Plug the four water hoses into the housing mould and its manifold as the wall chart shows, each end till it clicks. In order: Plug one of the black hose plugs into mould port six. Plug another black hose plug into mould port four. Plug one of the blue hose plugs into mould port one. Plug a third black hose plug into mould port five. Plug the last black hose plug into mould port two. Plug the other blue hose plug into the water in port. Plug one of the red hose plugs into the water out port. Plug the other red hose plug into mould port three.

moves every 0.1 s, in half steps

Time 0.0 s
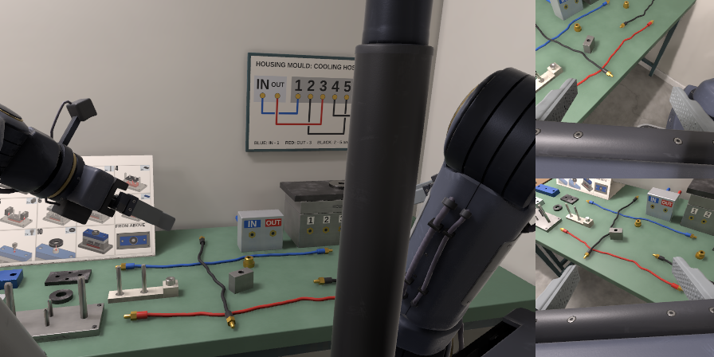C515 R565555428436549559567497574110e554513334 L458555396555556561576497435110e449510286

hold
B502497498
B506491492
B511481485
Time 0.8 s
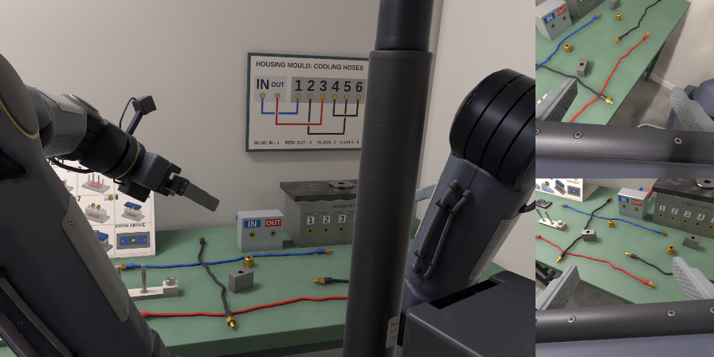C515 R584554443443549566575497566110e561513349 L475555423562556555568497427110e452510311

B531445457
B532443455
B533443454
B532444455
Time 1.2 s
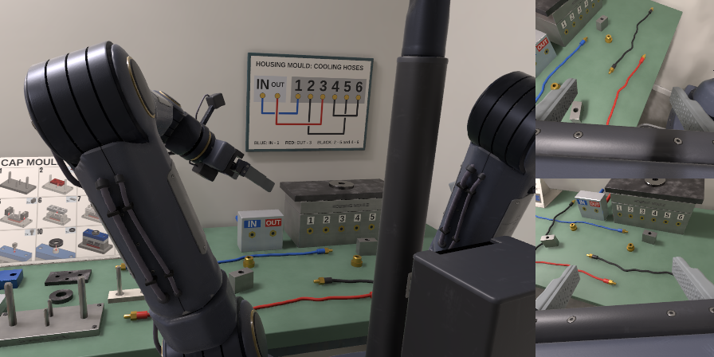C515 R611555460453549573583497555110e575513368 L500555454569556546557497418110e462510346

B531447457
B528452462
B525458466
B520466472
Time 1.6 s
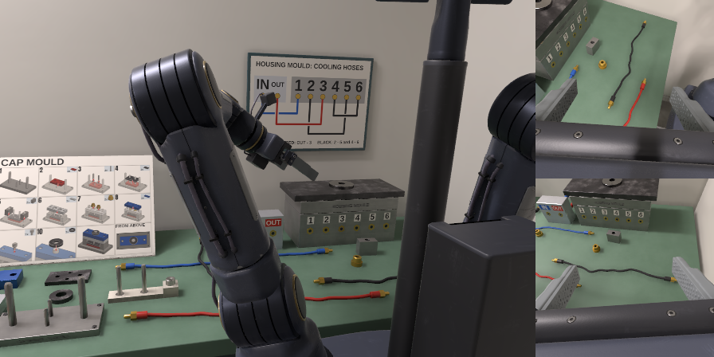C515 R635555470461549578589497546110e589513384 L524555477573557538548497412110e474510375

B516473478
B511482486
B505491493
hold
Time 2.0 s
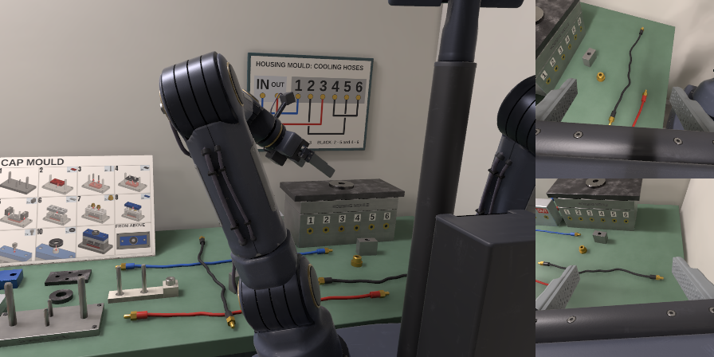C515 R643555473464549579590497543110e595513389 L532555484575557535544497410110e480510386

hold
hold
hold
hold
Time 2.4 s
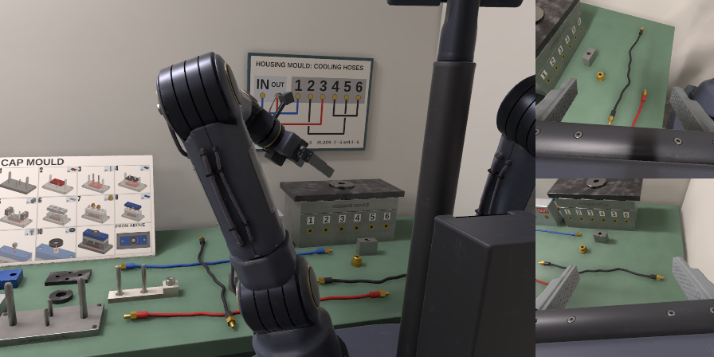C515 R642555472464549580590497543110e595513389 L532555484575556535544497410110e480510386

R501500502
R503502507
R509506518502502499500e517498499
R512510530503504501500e526500494
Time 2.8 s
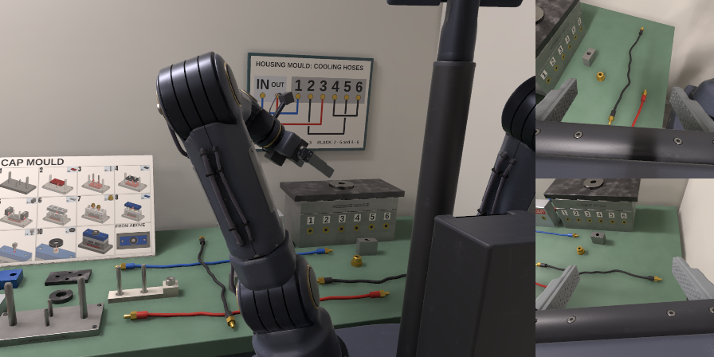C515 R643555475465548580591497542110e597513390 L532555484575556535544497410110e480510386

R513514541503504501500e536498496
R516518552502504499500e545498501
R516522561502506499500e551498505
R512526572503508501500e558498506
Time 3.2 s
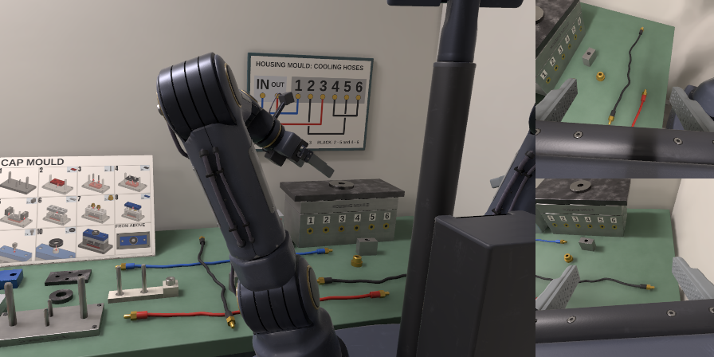C515 R646560488468547582592497538110e607512390 L532555483575556535544497410110e480510386

R506530579503508501500e562496510
R502534583502510499500e566498518
R494538587499512498500e565498525
R486540588499512498500e565498534
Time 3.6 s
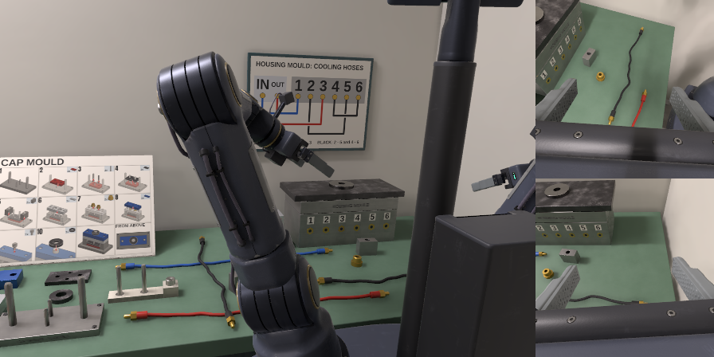C515 R646568507474547584595496532110e621512394 L532555484575556535544497410110e480510386

R479540587497514499500e562500542
R474544585496518502500e557498550
R470546581494524505500e549498561
R470550572490528507500e541496567
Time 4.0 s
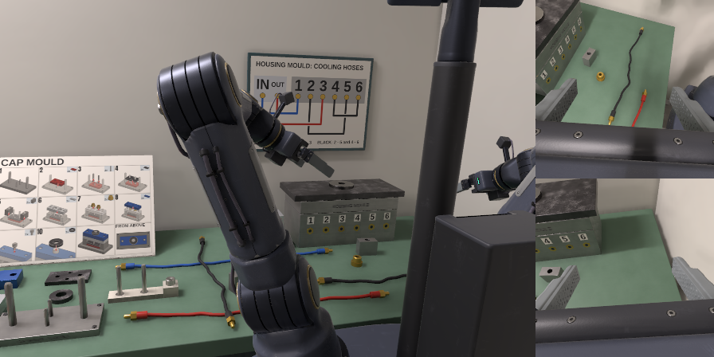C515 R640578525485550585598500518110e634511406 L532555484575556535544497410110e480510386

R468556559488532508500e530496572
R473560546485538509500e516494576
R479562530483542510500e505494577
R484564514482546509500e494494576
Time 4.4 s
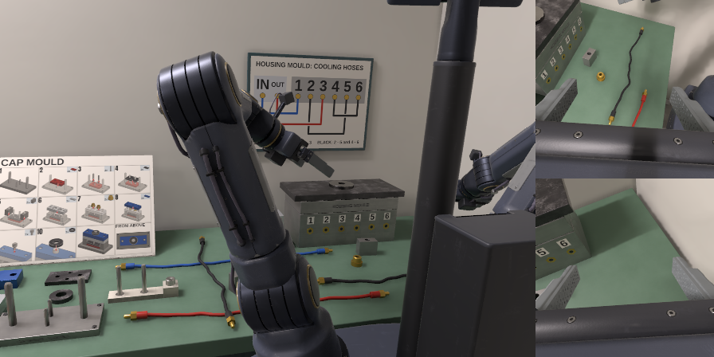C515 R635592534505560580599507488110e638510423 L532555484575556535544497410110e480510386

R494568496479550508500e481494573
R506566480481556507500
R516564464481560507500
R524556453483562506500e460496556
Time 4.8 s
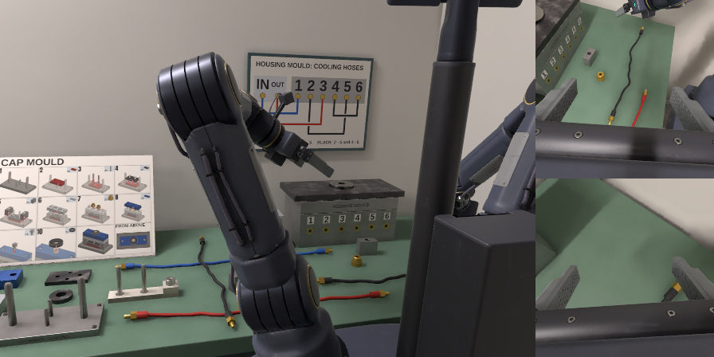C515 R636604530529570565587508452110e633509438 L532555484575556535544497410110e480510386

R529548444484562503500e456496552
R525536442488556499500e458498542
R524526447492546497500e467500533
R516518455494538496500e473500526
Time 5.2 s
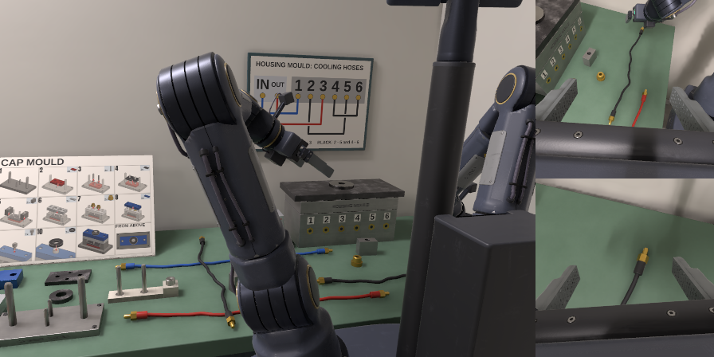C515 R642614518553575539557502418110e624508447 L532555484575556535544497410110e480510386

R512510465495528498500e480500518
R508504479497516499500e487500510
R504502489499508498500e492500506
hold
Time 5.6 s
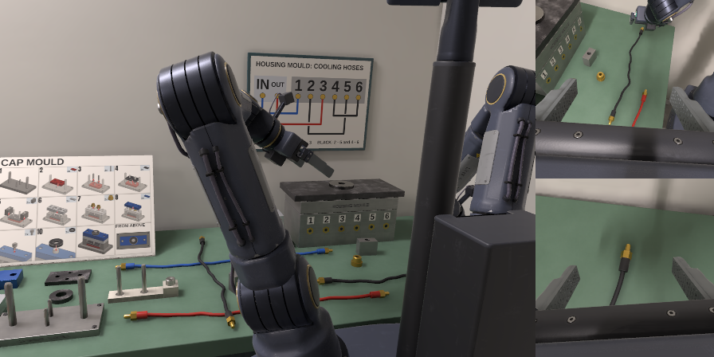C515 R643615514558575531547500412110e621508450 L532555484575556535544497410110e480510386

hold
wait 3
R501498497
hold
R501496497
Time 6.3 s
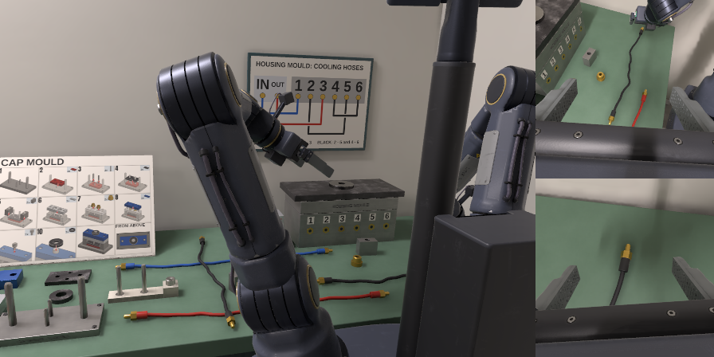C515 R643615514558575531547500412110e621508450 L532555484575556535544497410110e480510386

hold
hold
R501500497500500500469
R502506499
R505512502500502500460
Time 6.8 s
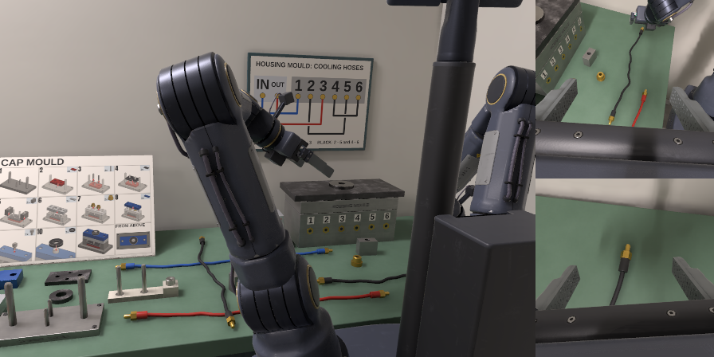C515 R644615514558575531547500412110e621508450 L532555484575556535544497410110e480510386

R512522506500504500460
R515532508500506500460
R516536510501508502460
R516538510501506502467
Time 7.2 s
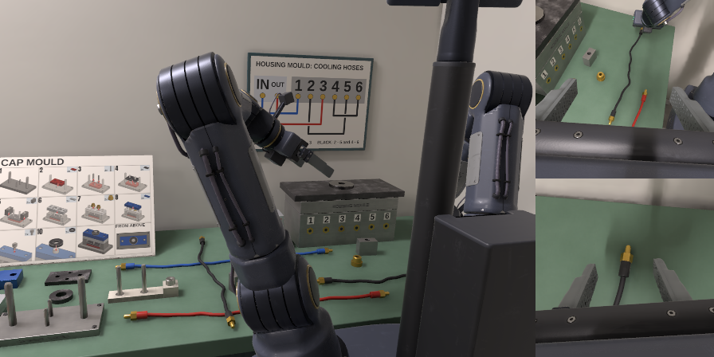C515 R646622516559576528543500410059e615511459 L532555484575556535544497410110e480510386

R512534506500504500500
R508530503500504500500
R504524500
R500520500
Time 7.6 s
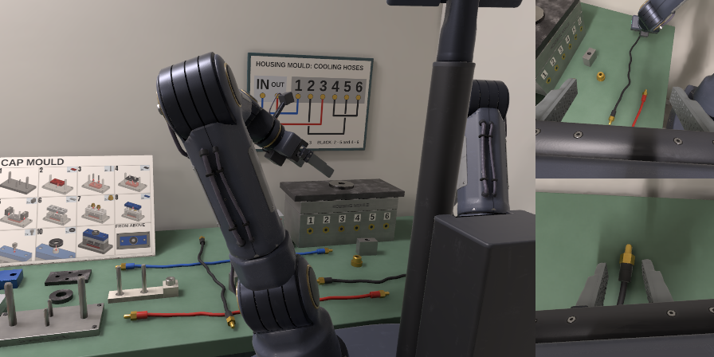C515 R648629517560576527541500409040e611514467 L532555484575556535544497410110e480510386

R499514498
R499508498
hold
R501500497
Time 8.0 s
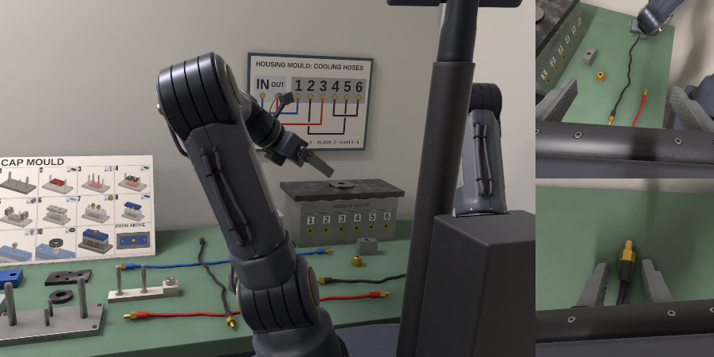C515 R648631517560576527541500409040e610515469 L532555484575556535544497410110e480510386

R501500497500500500460
hold
hold
hold
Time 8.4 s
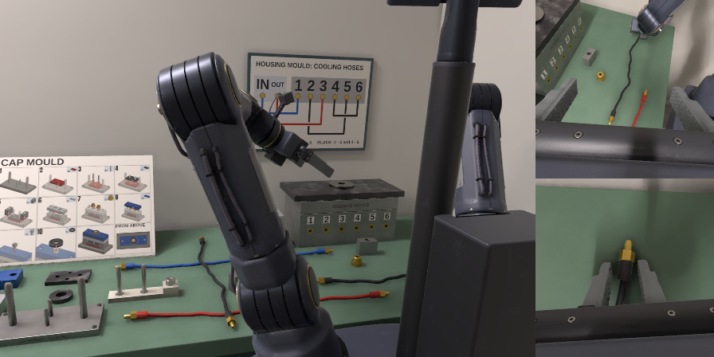C515 R648631517560576527541500409023e609516470 L532555484575556535544497410110e480510386

hold
hold
hold
hold
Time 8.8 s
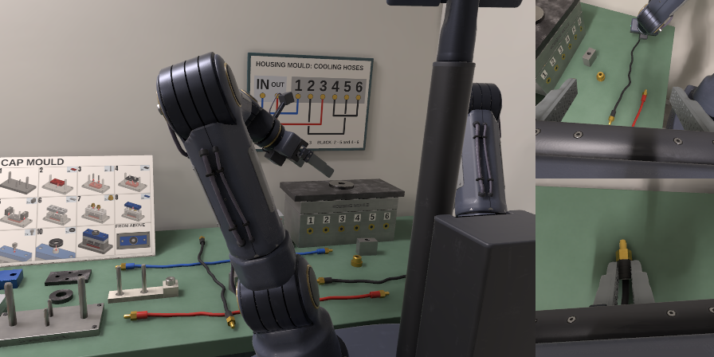C515 R648631517560576527541500409014e609516470 L532555484575556535544497410110e480510386

R500490500500498500500
R500480500500496500500
R499466498500490500500
R498456501500482500500
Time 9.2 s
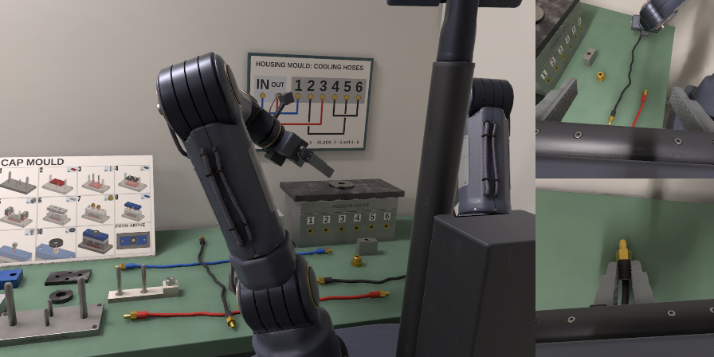C515 R648626518558576530546500411014e612513465 L532555484575556535544497410110e480510386

R494452505502474499500
R487450510502466499500
R476450520500464500500
R466452527500464500500
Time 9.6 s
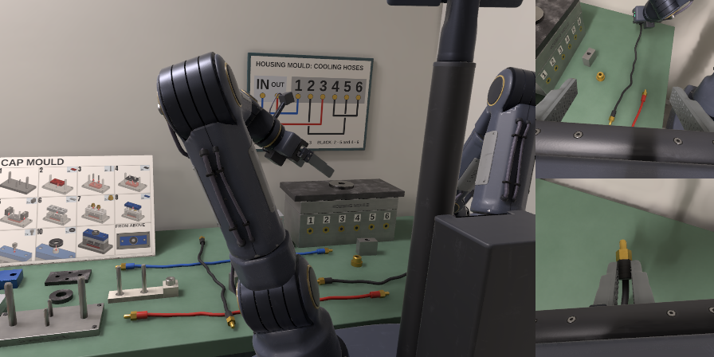C515 R644615521549576544567500426014e622509451 L532555484575556535544497410110e480510386

R460454532500464500500
R454458533500464500500
R449464537500464500500
R447474538502464499500
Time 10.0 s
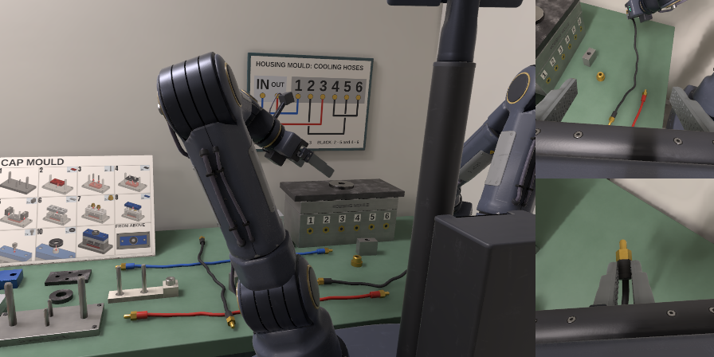C515 R634607529535576555584499446014e627508443 L532555484575556535544497410110e480510386

R445486539502464499500
R443492543500464500500
R442500541501466502500
R442504541501464502500
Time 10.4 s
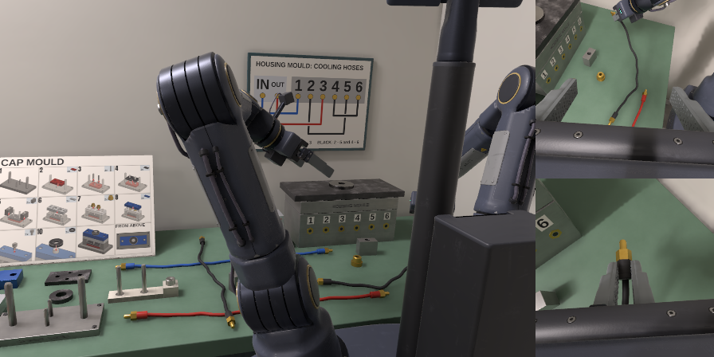C515 R621607539519575563596500471014e625508446 L532555484575556535544497410110e480510386

R445510537500462500500
R448514536500464500500
R454518533501464502500
R460522528501464502500
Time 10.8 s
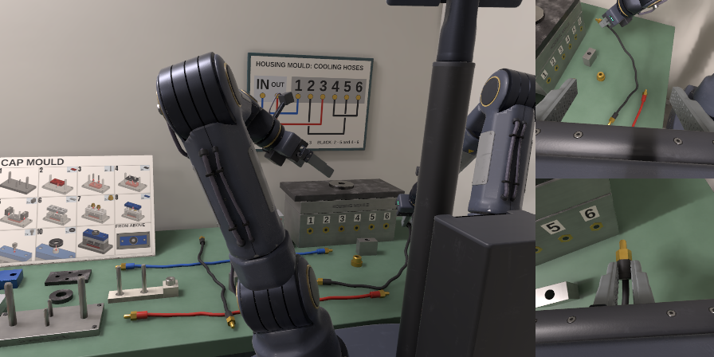C515 R611610546504576565600500495014e620509454 L532555484575556535544497410110e480510386

R470526525500464500500
R480528523500468500500e533522537
R487526519501474502500e543526535
R492526517501480502500e541526531
